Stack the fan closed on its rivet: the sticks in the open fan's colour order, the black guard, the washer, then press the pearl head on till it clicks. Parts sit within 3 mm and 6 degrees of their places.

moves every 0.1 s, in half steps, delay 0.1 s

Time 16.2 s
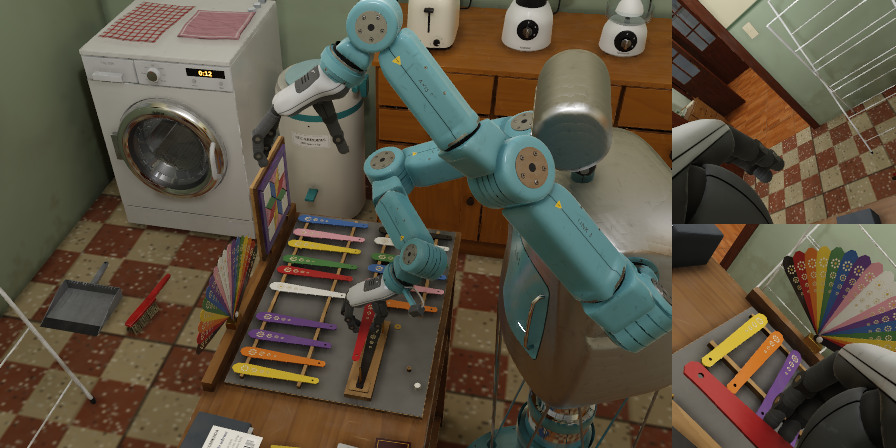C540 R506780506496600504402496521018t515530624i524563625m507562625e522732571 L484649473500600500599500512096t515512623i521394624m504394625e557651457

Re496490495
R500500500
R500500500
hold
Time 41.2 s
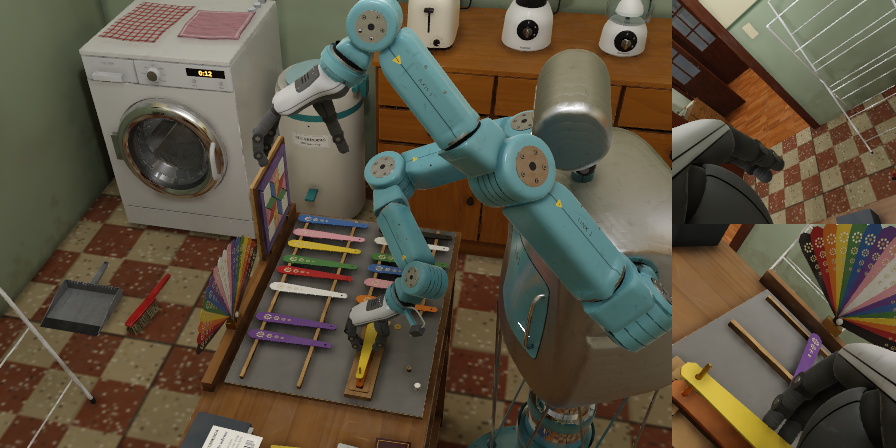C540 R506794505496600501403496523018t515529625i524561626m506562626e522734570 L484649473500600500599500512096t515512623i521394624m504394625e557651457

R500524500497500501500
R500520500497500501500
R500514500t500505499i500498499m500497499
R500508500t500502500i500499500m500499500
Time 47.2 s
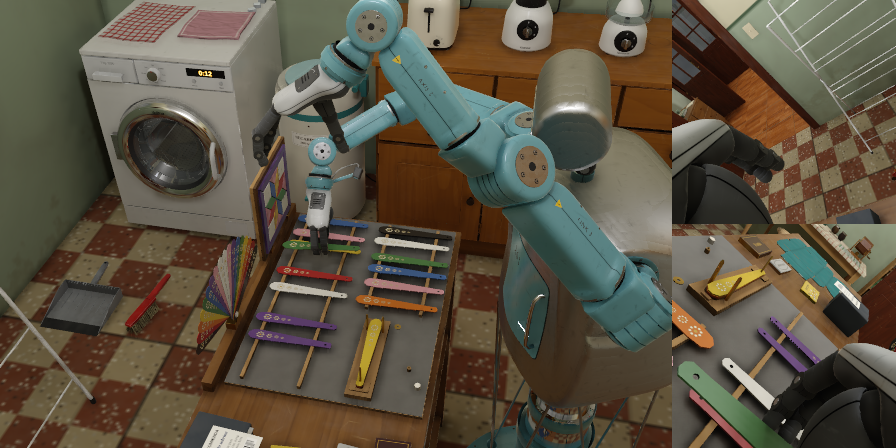C540 R484785575501600497478497402018t515529624i524561625m506562625e548714621 L484649473500600500599500512096t515512623i521394624m504394625e557651457

R535488396500538500500
R531500413500546500500
R525500430499544502500
R520500441499544502500
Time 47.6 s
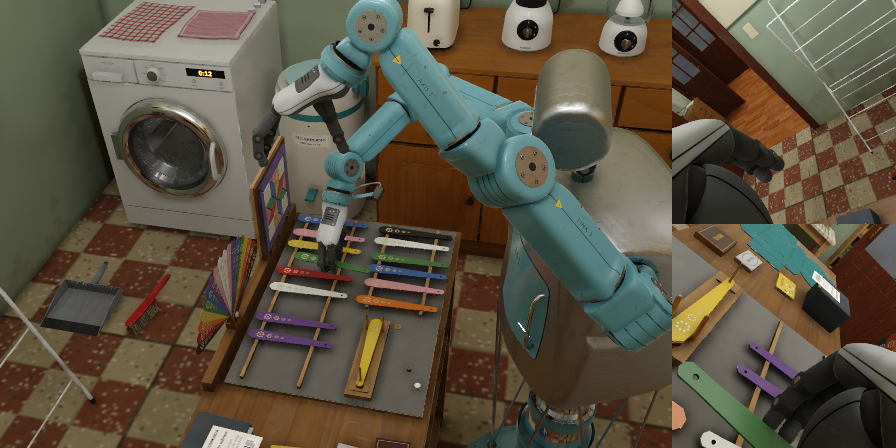C540 R490782556499600498454498411018t515529624i524561625m506562625e550709623 L484649473500600500599500512096t515512623i521394624m504394625e557651457

R519500446500544500500
R519500450500544500500
R516500451502546501500
R517500444502554501500
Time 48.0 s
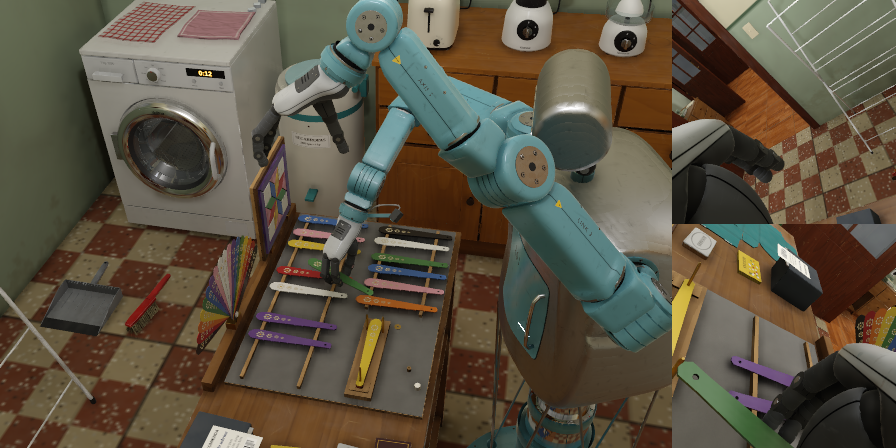C540 R494782544499600499429498429018t515529624i524561625m506562625e547709621 L484649473500600500599500512096t515512623i521394624m504394625e557651457

R520500434501562503500
R521498428501566503500
R522498426501566503500e425536407
R523500424502568504500e421538383
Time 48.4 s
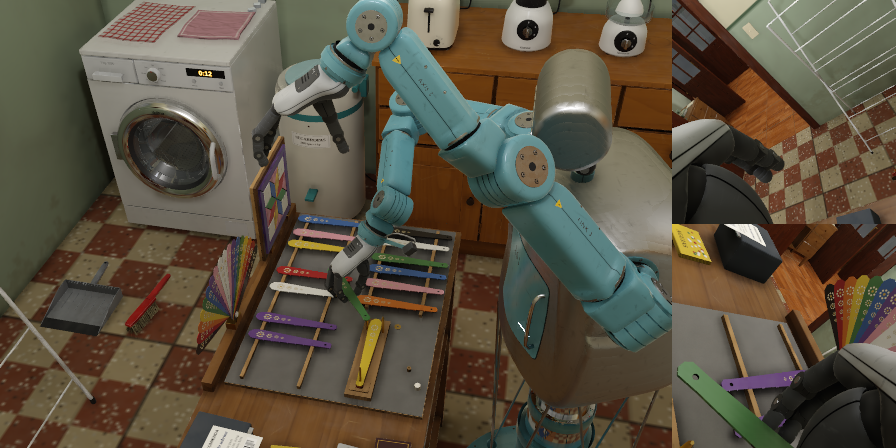C540 R498782530498600501406498466018t515529624i524561625m506562625e537716611 L484649473500600500599500512096t515512623i521394624m504394625e557651457

R527502419503566502500e429542365
R526500417502560501500e446544357
R527500419502552501500e463540363
R523502436502534501500e482530397
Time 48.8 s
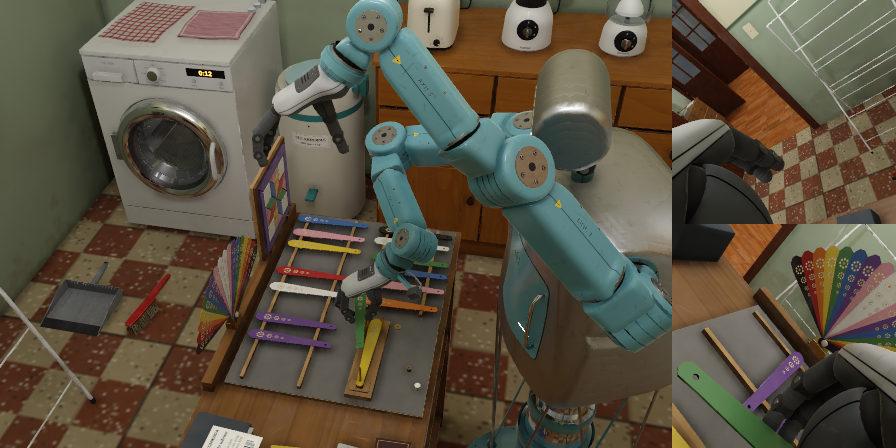C540 R503782513497600503401497510018t515529624i524561625m506562625e523725585 L484649473500600500599500512096t515512623i521394624m504394625e557651457

R517506456502516501500t502505499e492518435
R508506477
hold
R499500497
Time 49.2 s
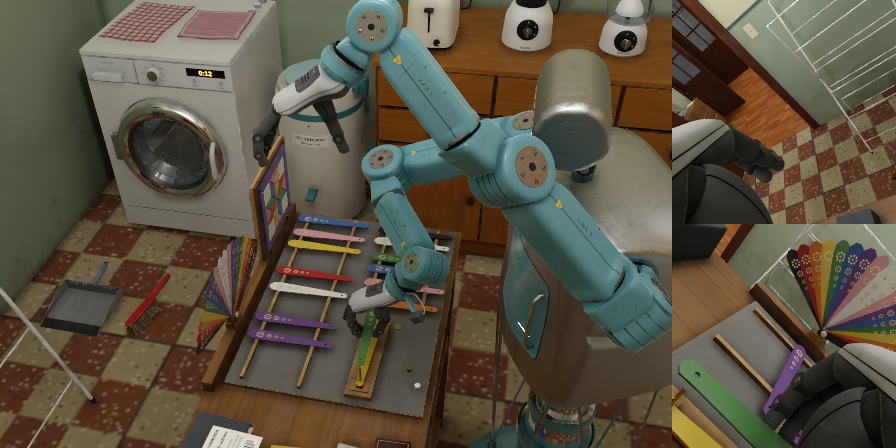C540 R506783505497600504402496522018t516529624i524561625m506562625e520729569 L484649473500600500599500512096t515512623i521394624m504394625e557651457

R500500500
hold
hold
R499510502500502500500
R499520504t500506499
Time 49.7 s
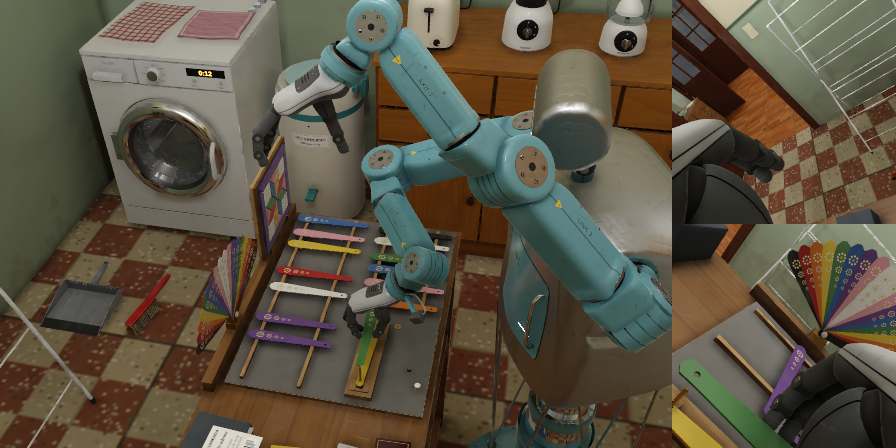C540 R506783505497600504402496521018t516529624i524561625m506562625e520729569 L484649473500600500599500512096t515512623i521394624m504394625e557651457

R501522503500502500500
R500516500
R500512500
R500508500
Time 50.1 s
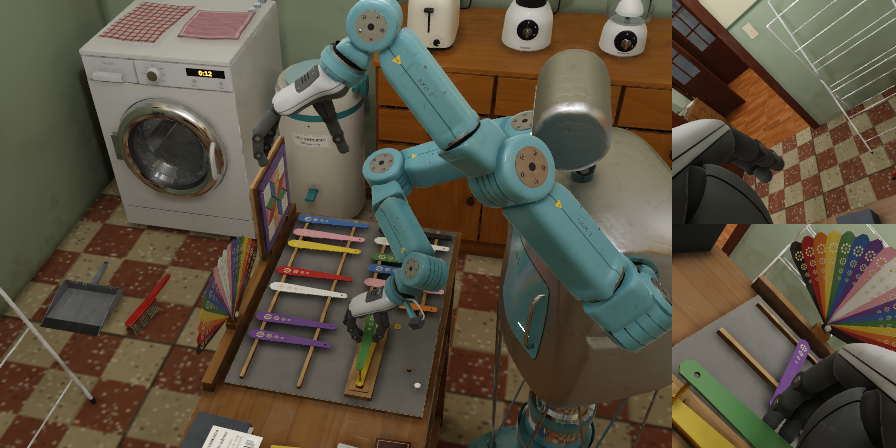C540 R506787505497600504403496523018t516529624i524561625m506562625e521731569 L484649473500600500599500512096t515512623i521394624m504394625e557651457

R500506500
R500502500
hold
hold
R500502500500502500500
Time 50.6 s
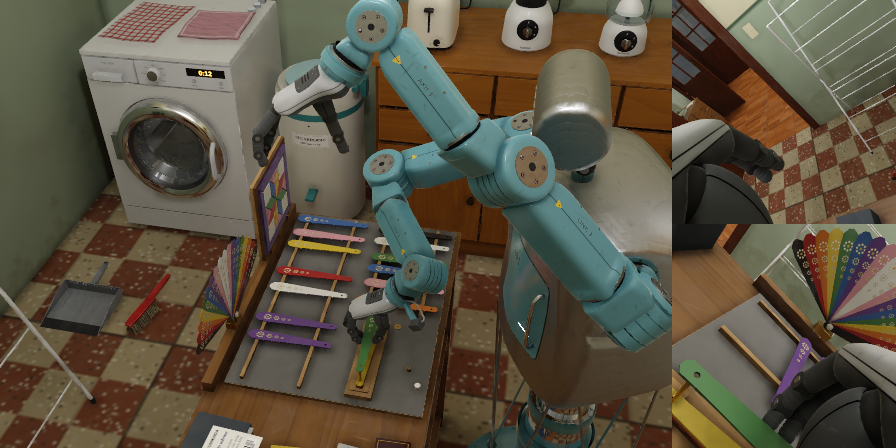C540 R506788505497600504403496523018t516529624i524561625m506562625e521732569 L484649473500600500599500512096t515512623i521394624m504394625e557651457

R500506500
R500508500
R500506500
R500504500
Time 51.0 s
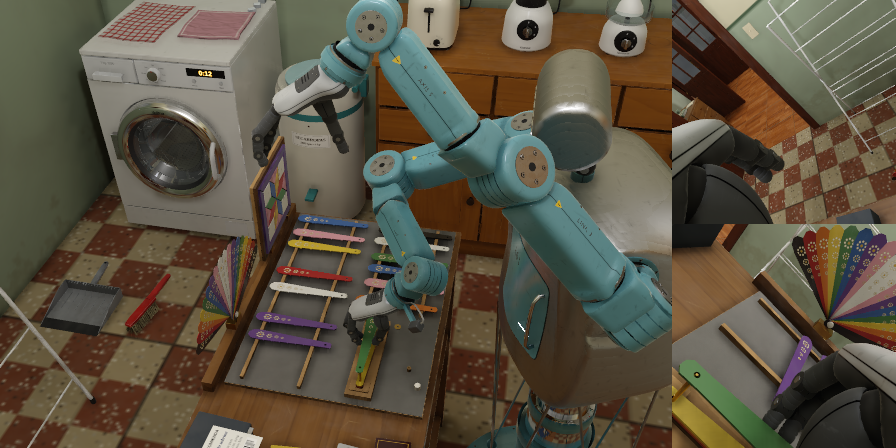C540 R506789505497600504403496524018t516529624i524561625m506562625e522733569 L484649473500600500599500512096t515512623i521394624m504394625e557651457

hold
hold
hold
R500508500
R501516498500502500500
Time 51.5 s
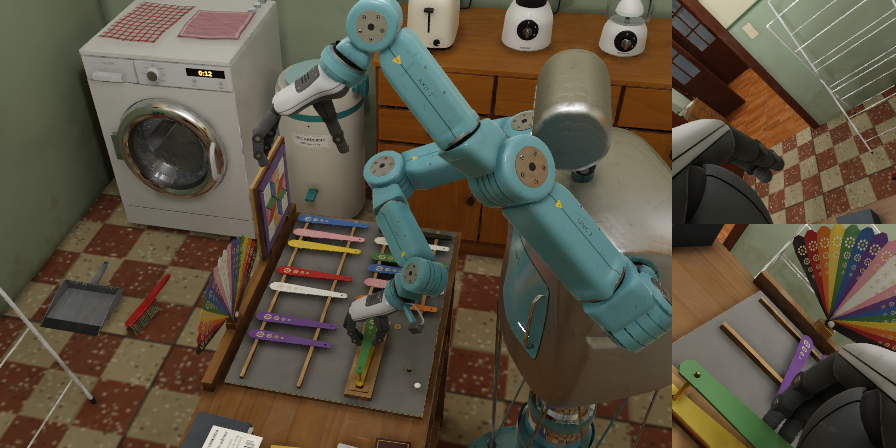C540 R506789505497600504403496523018t516529624i524561625m506562625e522733569 L484649473500600500599500512096t515512623i521394624m504394625e557651457

R501522498
R500524500
R500526500
R500526500
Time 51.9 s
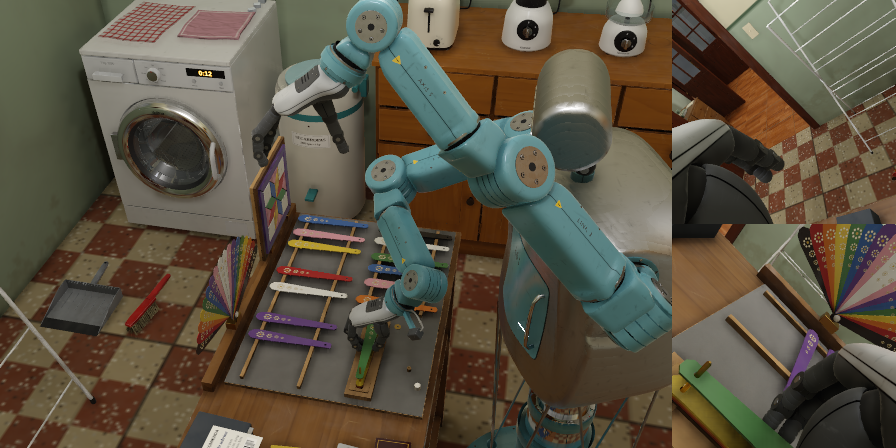C540 R506794505497600505403496524018t516529624i524561625m506562625e523735568 L484649473500600500599500512096t515512623i521394624m504394625e557651457

R500522500e501504498
R500516500t499504499i500498500
R500508500t500501500i500499500m500499500
Rt500499500i500501500m500501500
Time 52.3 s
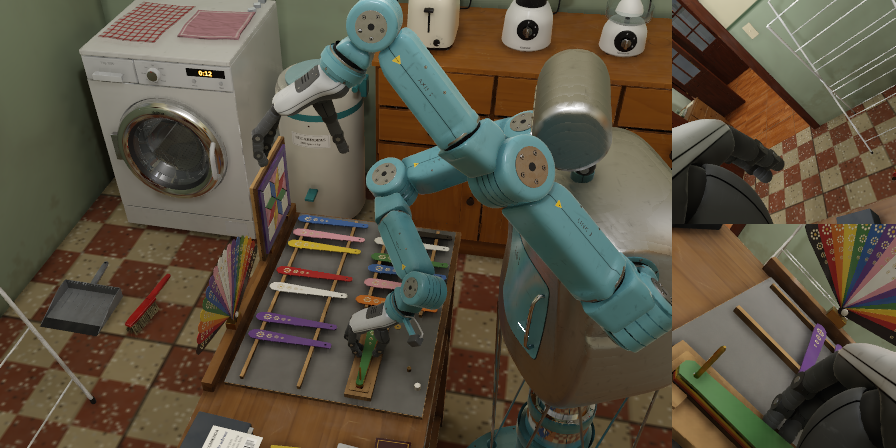C540 R506798505497600505403496524018t515529624i524562626m506562625e523737568 L484649473500600500599500512096t515512623i521394624m504394625e557651457

Rt500499500
Rt500498500i500502500m500502500
Rt500497500i500503500m500503500
Rt500496500i500504500m500504500
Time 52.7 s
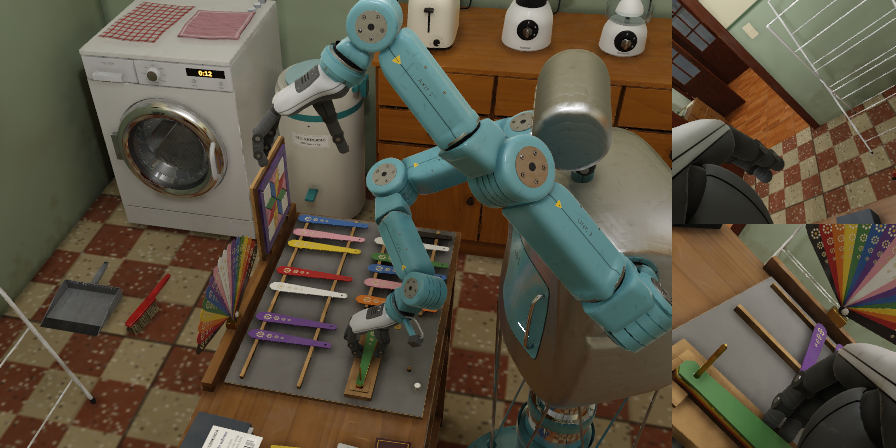C540 R506798505497600504403496524022t515527625i524563626m507564625e523737568 L484649473500600500599500512096t515512623i521394624m504394625e557651457

Rt500499500i500504500
Rm500502500
hold
R500498500
R500480500
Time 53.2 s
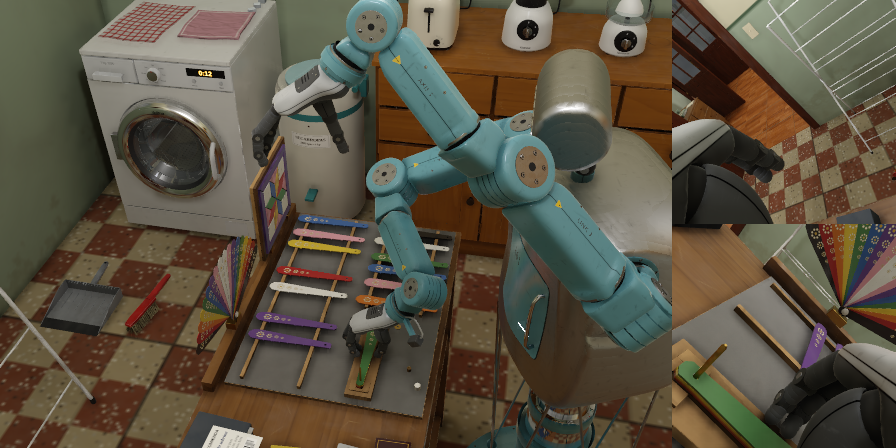C540 R506798505497600504403496524028t515525625i524568626m507568625e523737568 L484649473500600500599500512096t515512623i521394624m504394625e557651457

R501460503500498500500
R501438513500490500500
R503426528500478500500e489450553
R504444555498458499500e503442598
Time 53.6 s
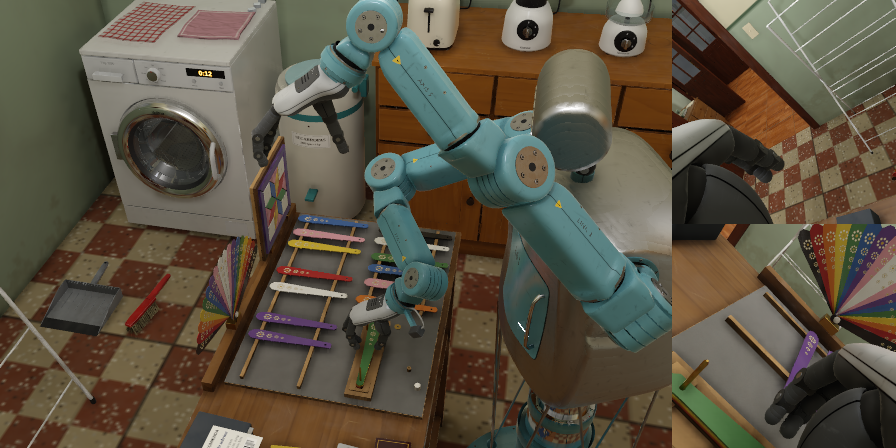C540 R507791506497600504402496522028t515525625i524568626m507568625e522733570 L484649473500600500599500512096t515512623i521394624m504394625e557651457

R508474579499442497500e527444637
R512492584499434497500e550452650
R513498578497432498500e570454642
R516500570497432498500
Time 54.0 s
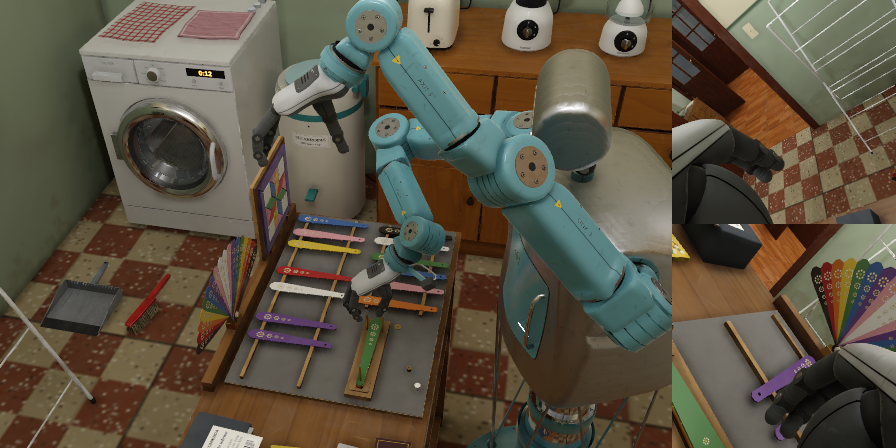C540 R508783520496600502401497484028t515525625i524568626m507568625e527722595 L484649473500600500599500512096t515512623i521394624m504394625e557651457

R519500570499432497500
R522500569499432497500
R524500566498434496500
R524500559497440498500e573462553
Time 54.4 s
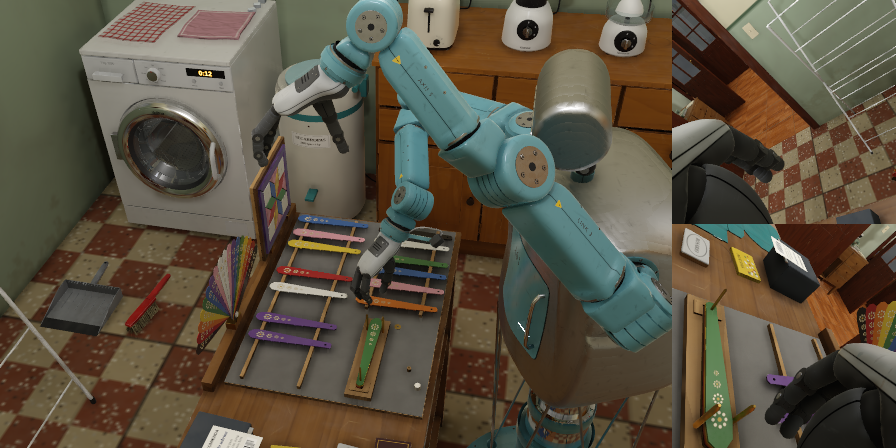C540 R512783535498600500421498439028t515525625i524568626m507568625e545713619 L484649473500600500599500512096t515512623i521394624m504394625e557651457

R521500552498446499500e556466535
R523500549498450499500e549476527
R530500553498454499500
R536500555498454499500
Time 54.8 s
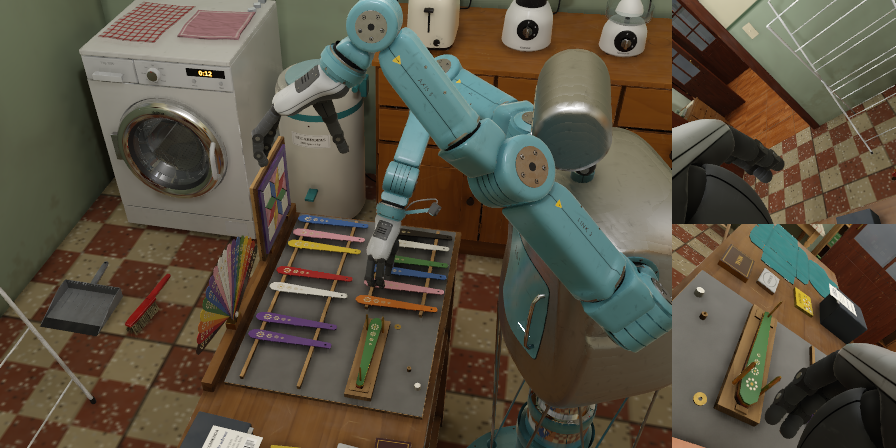C540 R517783547499600498451498413028t515525625i524568626m507568625e559707628 L484649473500600500599500512096t515512623i521394624m504394625e557651457

R543502559498458499500
R554512574498470499500
R560526580500484500500
R546552561
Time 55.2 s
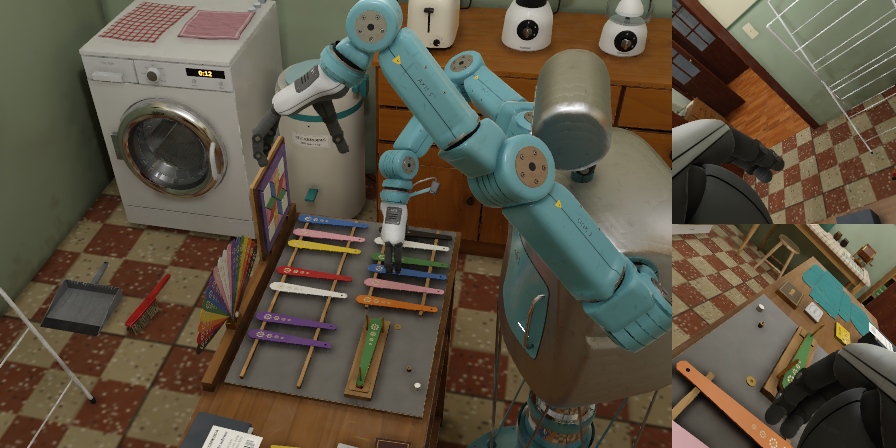C540 R526784560500600496476496403028t515525625i524568626m507568625e574709633 L484649473500600500599500512096t515512623i521394624m504394625e557651457

R526566534
R508560513501498498500
R501540503
R500520500
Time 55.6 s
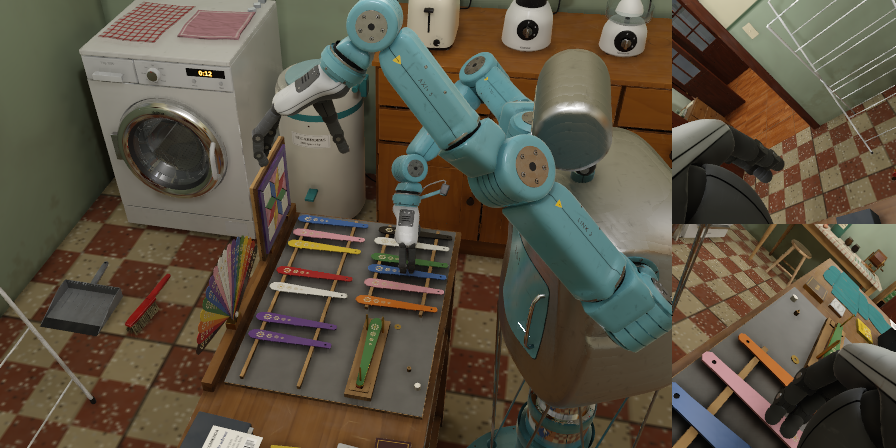C540 R533795568500600496479496402028t515525625i524568626m507568625e580710634 L484649473500600500599500512096t515512623i521394624m504394625e557651457

R500506500
R500502500
hold
hold
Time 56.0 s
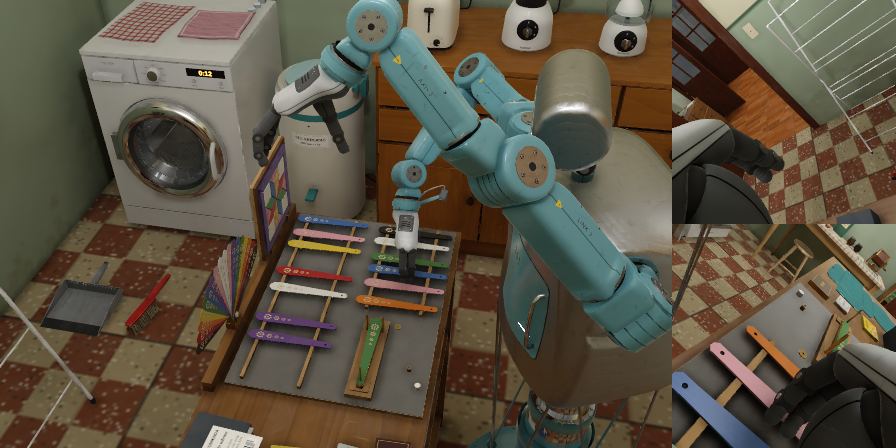C540 R533798568501600496479496402028t515525625i524568626m507568625e578710634 L484649473500600500599500512096t515512623i521394624m504394625e557651457

R502506504
R506512506
R504514505501500498500
R502514504
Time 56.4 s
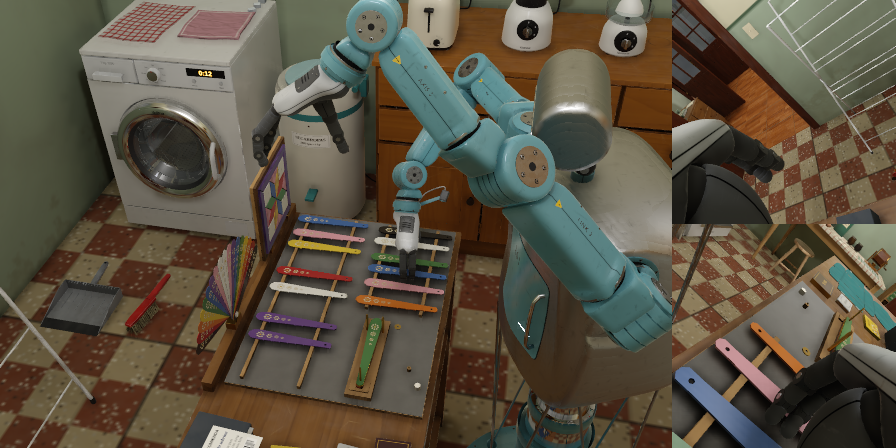C540 R534800569501600496479497402028t515525625i524568626m507568625e578710634 L484649473500600500599500512096t515512623i521394624m504394625e557651457

R502512501
R500510500t500504500i500496500m500497500
Rt500506500i500494500m500495500
R500502500t500506500i500494500m500495500
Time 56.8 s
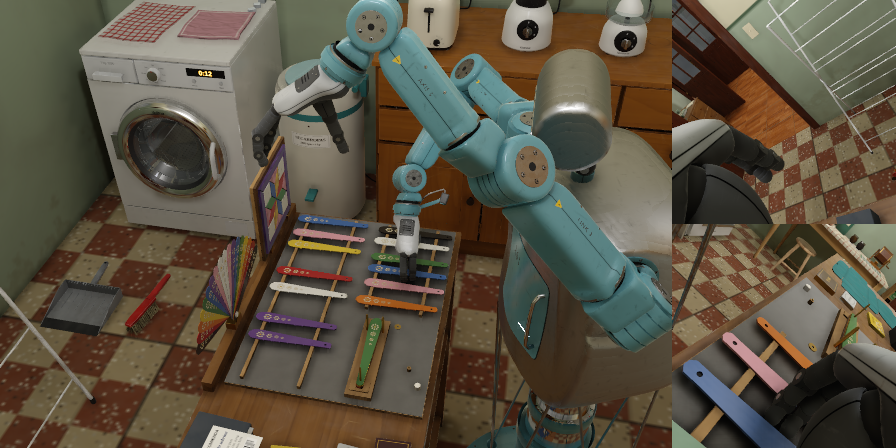C540 R534802570501600497479497402025t515527625i524566626m507566625e576710634 L484649473500600500599500512096t515512623i521394624m504394625e557651457

Rt500503499i499498499m500499499
Rt500507498i499497499m500498499
hold
R500498500
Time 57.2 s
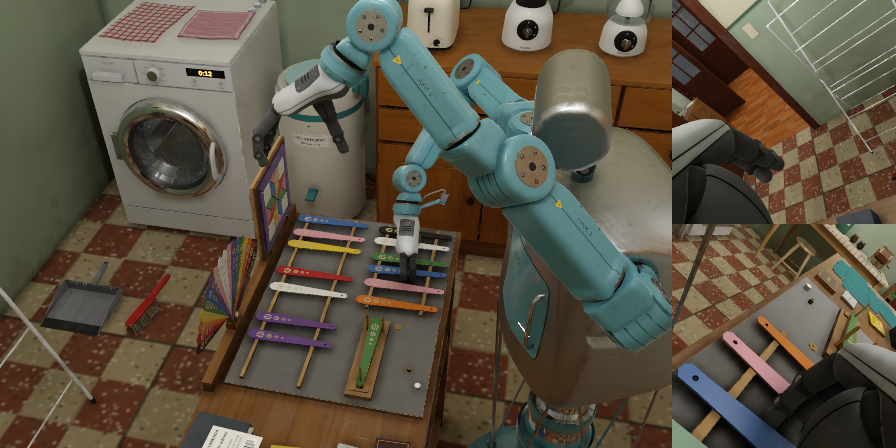C540 R534802570501600497479497402019t515529624i524562625m507564625e576710634 L484649473500600500599500512096t515512623i521394624m504394625e557651457

R500480500t500505499
R498456499
R494428494m500497499
R485412483500502500500
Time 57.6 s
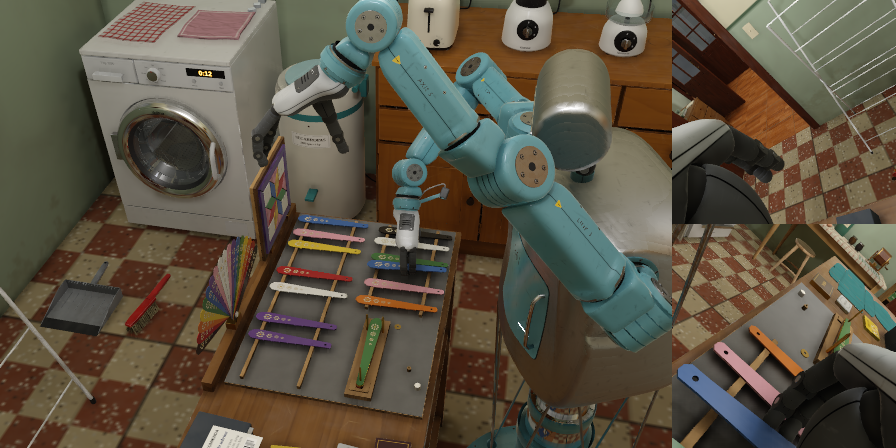C540 R534796569501600497479497402018t515530624i524562625m507564625e579710634 L484649473500600500599500512096t515512623i521394624m504394625e557651457

R456426457500508500500
R430452435500514500500
R426476430500528500500
R438492438502542501500e431500478
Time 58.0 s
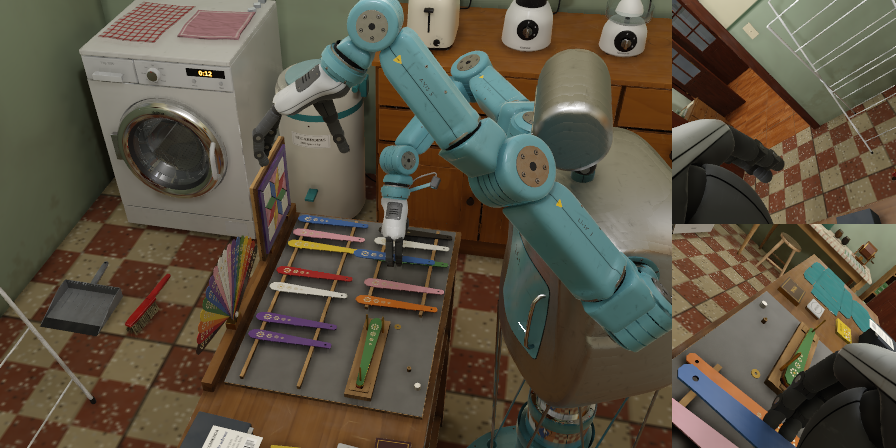C540 R523782560501600497472497404018t515530624i524562625m507563625e575709634 L484649473500600500599500512096t515512623i521394624m504394625e557651457

R452498442502550501500
R459500446501552503500
R462500449501552503500
R463502447501556503500
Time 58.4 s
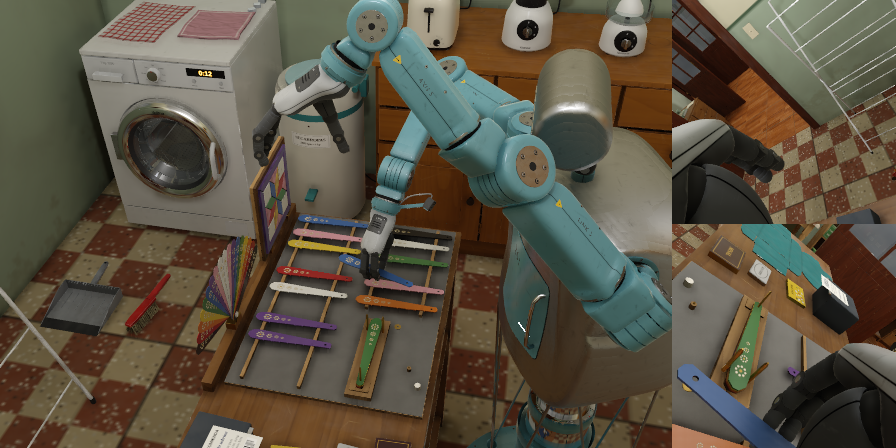C540 R513782548499600499441499419018t515530624i524562625m507563625e561709629 L484649473500600500599500512096t515512623i521394624m504394625e557651457

R463500440501564503500e419522449
R464498431501570503500e406528428
R470498425501572503500e400534408
R480500422501572503500e402542387
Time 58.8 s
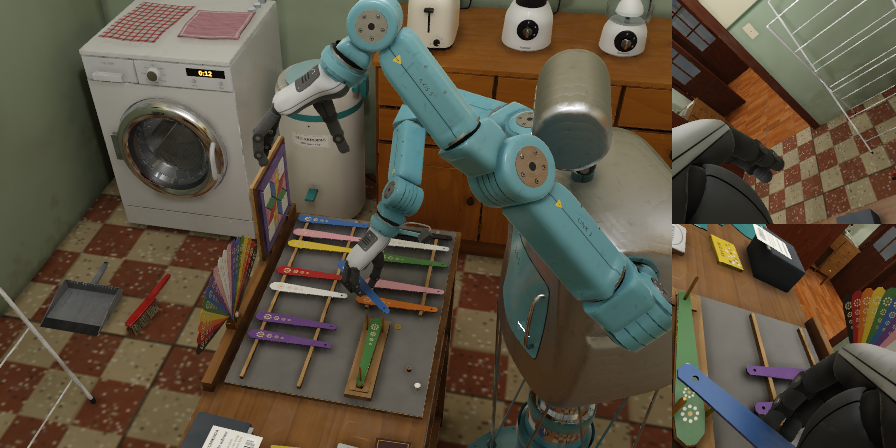C540 R505782535498600501411499454018t515530624i524562625m507563625e544714618 L484649473500600500599500512096t515512623i521394624m504394625e557651457

R493500416502572504500e407544365
R503500411502570504500e421546347
R514500406503564502500e441546342
R517502416502550501500e464540362
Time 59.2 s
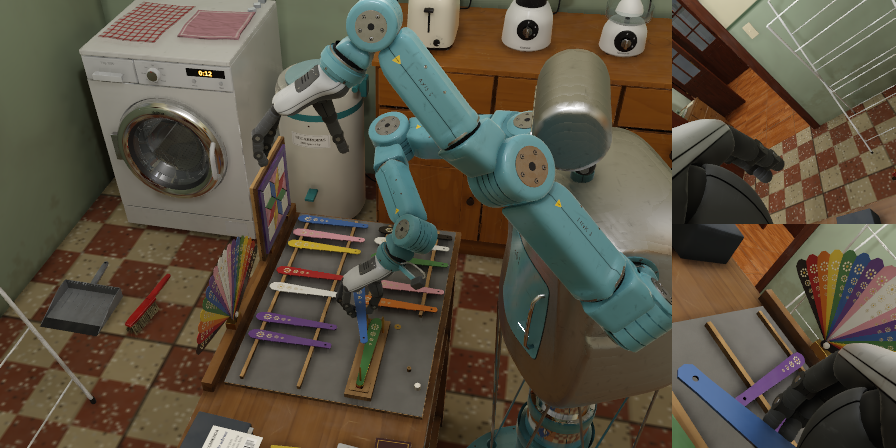C540 R504782517497600503400497503018t515530624i524562625m507563625e525722592 L484649473500600500599500512096t515512623i521394624m504394625e557651457

R515504438502528501500
R510506463502512501500
R504504483
R502502494
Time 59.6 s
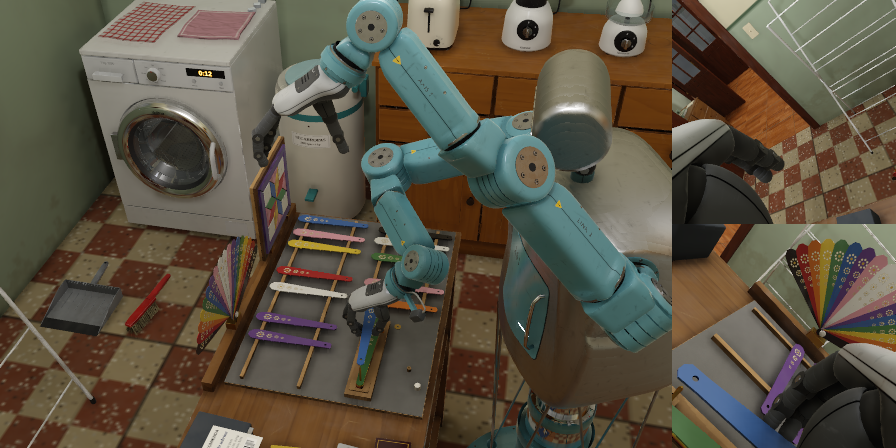C540 R507783505497600505402496522018t515530624i524562625m507563625e520729570 L484649473500600500599500512096t515512623i521394624m504394625e557651457

hold
hold
R500510500500504500500
R501520498500508500500
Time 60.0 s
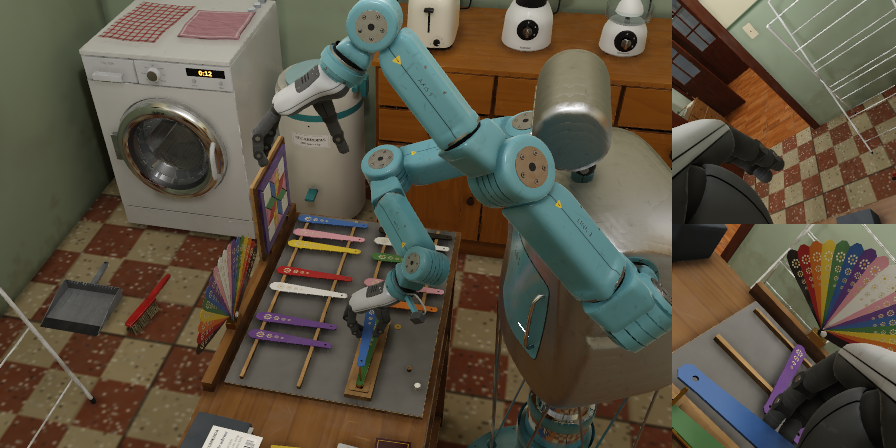C540 R507783505497600504403496522018t515530624i524562625m507563625e520729569 L484649473500600500599500512096t515512623i521394624m504394625e557651457

R501520498
R500516500500502500500
hold
hold
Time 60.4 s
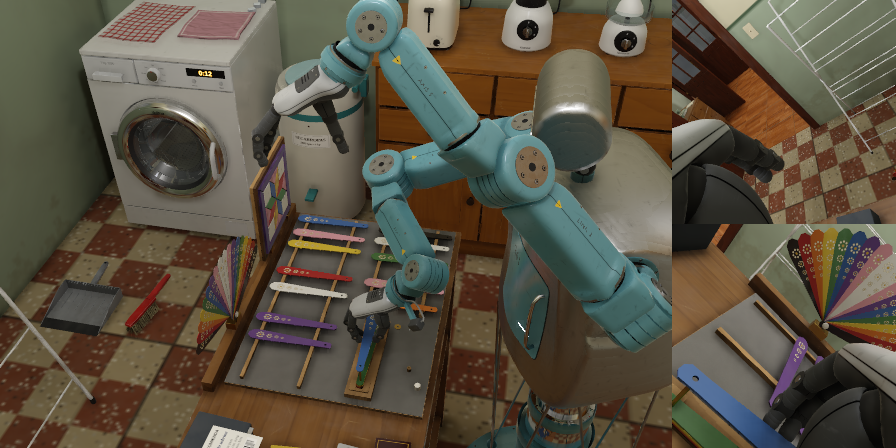C540 R507787505497600505403496525018t515530624i524562625m507563625e521731568 L484649473500600500599500512096t515512623i521394624m504394625e557651457

R500500500
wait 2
R500502500500502500500
R500506500
R500508500
R500508500
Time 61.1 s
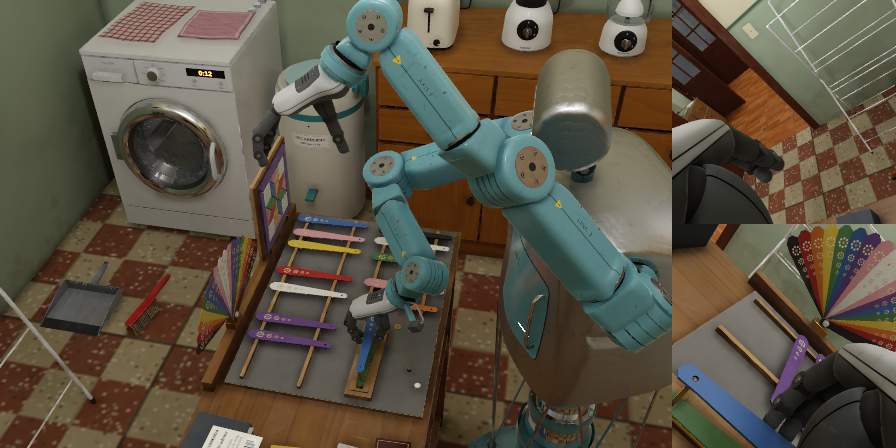C540 R507788505497600505404496526018t515530624i524562625m507563625e521732568 L484649473500600500599500512096t515512623i521394624m504394625e557651457

hold
hold
hold
R500508500
R500518500497500501500
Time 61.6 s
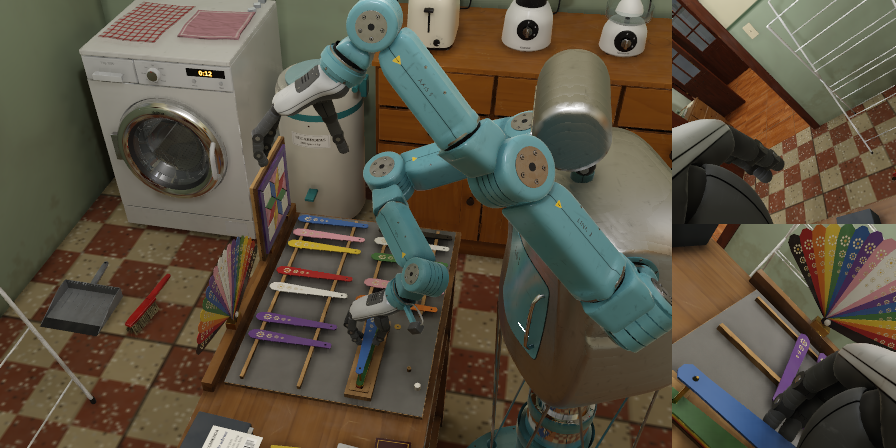C540 R507788505497600505404496526018t515530624i524562625m507563625e521733568 L484649473500600500599500512096t515512623i521394624m504394625e557651457

R500524500494500501500
R499526502494500501500
R499526502496500502500e503506507
R500526500496500502500
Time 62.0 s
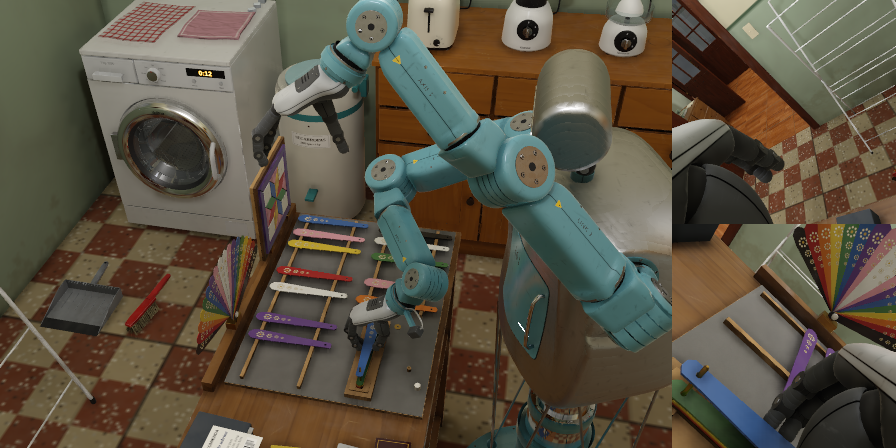C540 R507794505496600502404496526018t515530624i524562625m507563625e522735569 L484649473500600500599500512096t515512623i521394624m504394625e557651457

R500522500
R502518501498500499500t501503499m499498499
R499510502t500501500i500499500m500499500
Rt500499500i500501500m500501500
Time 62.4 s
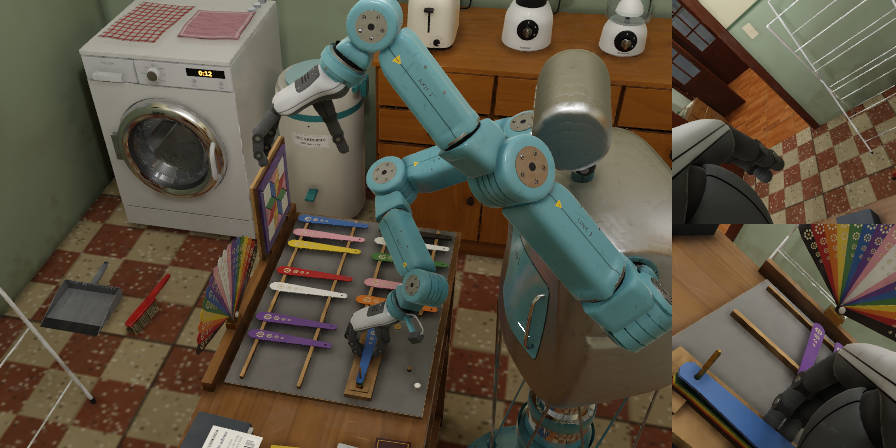C540 R507798505496600500404496526018t515529624i524562625m506563625e523737569 L484649473500600500599500512096t515512623i521394624m504394625e557651457

Rt500499500i500502500m500502500
Rt500498500i500502500m500503500
Rt500498500i500503500m500503500
Rt500497500i500504500m500503500
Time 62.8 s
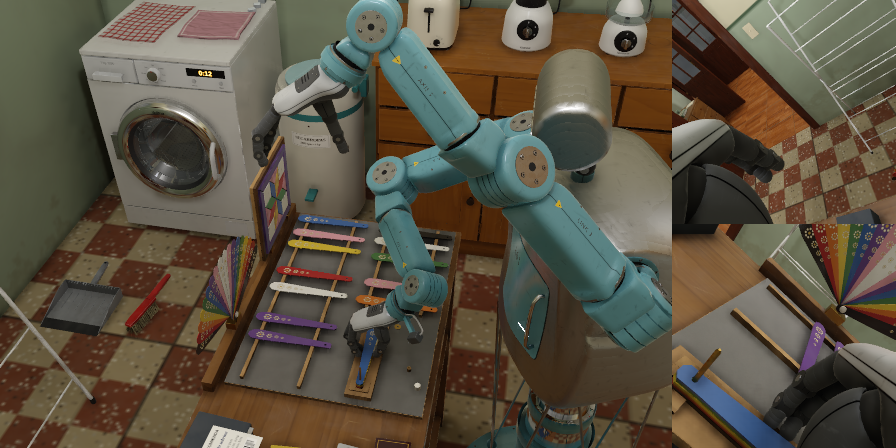C540 R506798505496600500404496526023t515527624i524564626m507566625e523737570 L484649473500600500599500512096t515512623i521394624m504394625e557651457

Rt500498500i500504500
hold
hold
R500496500
R500480500
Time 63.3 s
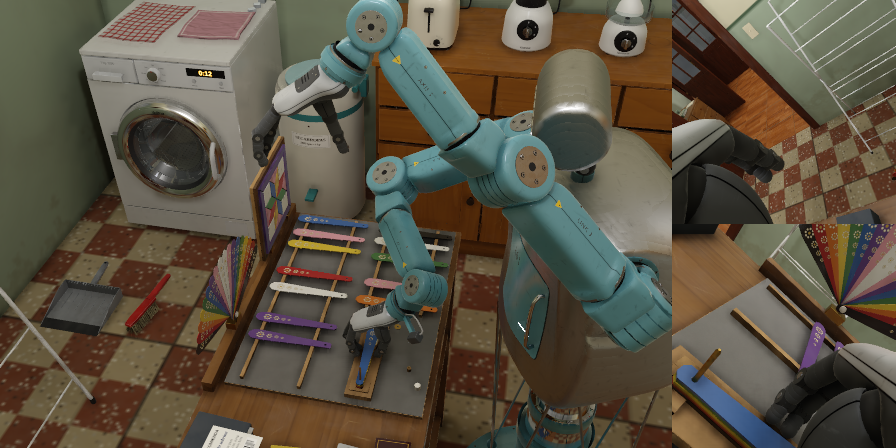C540 R506798505496600500404496526028t515525624i524568626m507568625e523737570 L484649473500600500599500512096t515512623i521394624m504394625e557651457

R497460501
R485436505
R466426511500498500500e486452522
R437446523500486500500e490448544
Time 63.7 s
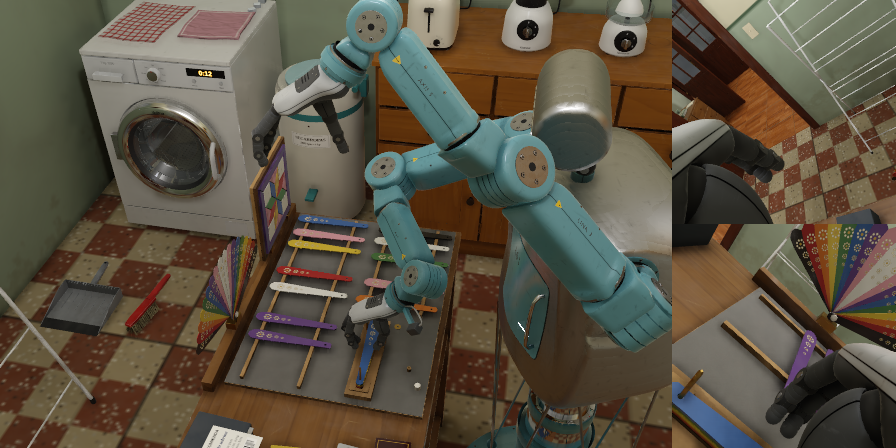C540 R505790505496600500404496526028t515525624i524568626m507568625e522734571 L484649473500600500599500512096t515512623i521394624m504394625e557651457

R415476531500472500500e500454562
R418494530500454500500e509462573
R433498525500438500500e515466575 Le500500500
R446498520500432500500e519470570
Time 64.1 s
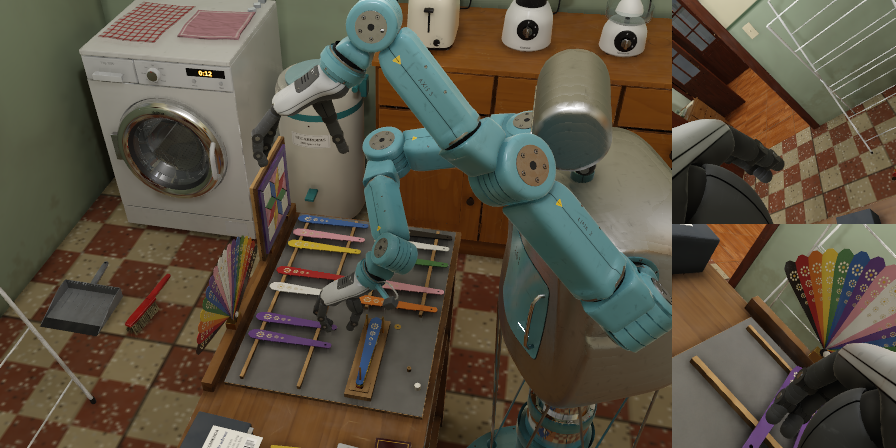C540 R490783511496600499400497507028t515525624i524568626m507568625e522724582 L484649473500600500599500512096t515512623i521394624m504394625e557650458

R452500519500430500500e518472560
R454500515498430499500e517472547
R457502517498432499500e511470531
R461504515498436499500
